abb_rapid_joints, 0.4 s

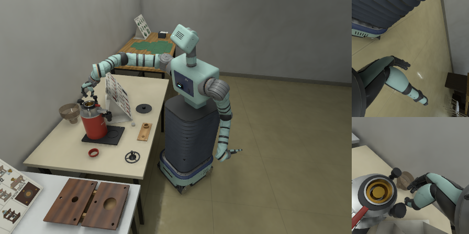R joints 92 58 -65 82 98 -121 131, 646 -285 991, 0 1 -100, 64 -77 -1, 21, tips 9 30 101, 17 64 105, 3 64 105. L joints -26 -2 23 84 29 -132 -25, -129 396 583, -89 44 7, 31 49 82, 81, tips 13 10 103, 18 -89 104, 3 -90 105. Torso joints 186. Base. Camera 881 801 1633, -52 -59 -62, -77 63 5
T_ROB_R: MoveAbsJ [92.5,57.9,-64.8,81.7,97.6,-121.1,130.8], vmax, fine, tool0;
T_ROB_R: g_MoveTo 21.3;
T_ROB_R: Set_thumb [8.8,29.9,101.2];
T_ROB_R: Set_index [17.3,63.7,105.3];
T_ROB_R: Set_middle [3.2,63.9,105.5];
T_ROB_L: MoveAbsJ [-26.5,-1.7,22.7,84.3,28.6,-132.2,-24.8], vmax, fine, tool0;
T_ROB_L: g_MoveTo 80.6;
T_ROB_L: Set_thumb [12.7,10.3,103.3];
T_ROB_L: Set_index [17.8,-89.0,104.3];
T_ROB_L: Set_middle [3.5,-89.5,105.2];
Set_torso [186.0];
Set_base [0.0,0.0,0.0];

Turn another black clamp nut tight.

T_ROB_R: MoveAbsJ [91.9,58.9,-64.1,86.7,100.1,-124.7,135.7], vmax, fine, tool0;
T_ROB_R: g_MoveTo 34.7;
T_ROB_R: Set_thumb [12.1,15.5,104.1];
T_ROB_R: Set_index [17.3,63.6,105.3];
T_ROB_R: Set_middle [3.2,64.6,104.7];
T_ROB_L: MoveAbsJ [-26.4,-1.7,22.7,84.2,28.6,-132.3,-24.8], vmax, fine, tool0;
Set_base [-0.2,-0.3,0.0];
